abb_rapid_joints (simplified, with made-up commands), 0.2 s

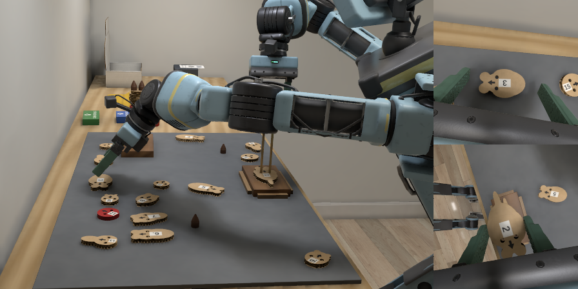R joints 153 26 -99 110 -55 70 -26, 408 -11 208, -8 30 -95, 97 25 0, 56. L joints 125 6 -105 49 -113 60 64, 788 102 66, 62 12 -78, 18 -98 0, 110. Torso joints 327. Base. Camera 272 1290 515, 19 -94 -30, -98 -21 4
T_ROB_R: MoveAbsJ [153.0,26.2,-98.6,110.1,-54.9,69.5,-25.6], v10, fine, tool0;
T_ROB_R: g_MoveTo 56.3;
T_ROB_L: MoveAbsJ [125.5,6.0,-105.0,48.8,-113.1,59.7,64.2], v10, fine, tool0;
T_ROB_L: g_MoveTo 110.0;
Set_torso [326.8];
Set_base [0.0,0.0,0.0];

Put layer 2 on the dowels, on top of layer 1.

T_ROB_R: MoveAbsJ [152.4,26.4,-99.0,110.6,-55.7,69.0,-25.4], v30, fine, tool0;
T_ROB_R: g_MoveTo 47.0;
Set_base [-0.1,-0.1,0.0];
